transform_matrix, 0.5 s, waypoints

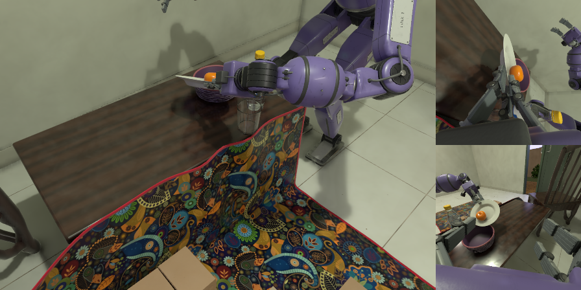R 435 -430 270, 75 61 -26, 56 -79 -25, 128. L 601 -28 173, -16 -83 -54, -49 -40 77, 2. Camera 1206 635 745, -50 -54 -68, -74 67 0
right matrix: 0.354 0.563 0.747 0.435 -0.043 -0.788 0.614 -0.430 0.934 -0.250 -0.255 0.270; gripper: 0.128
left matrix: 0.858 -0.487 -0.163 0.601 -0.387 -0.404 -0.829 -0.028 0.337 0.774 -0.536 0.173; gripper: 0.002

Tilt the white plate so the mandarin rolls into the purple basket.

right matrix: 0.355 0.562 0.747 0.435 -0.042 -0.788 0.614 -0.430 0.934 -0.249 -0.256 0.270
left matrix: 0.723 -0.691 0.014 0.565 -0.464 -0.501 -0.730 -0.048 0.512 0.521 -0.683 0.211; gripper: 0.000
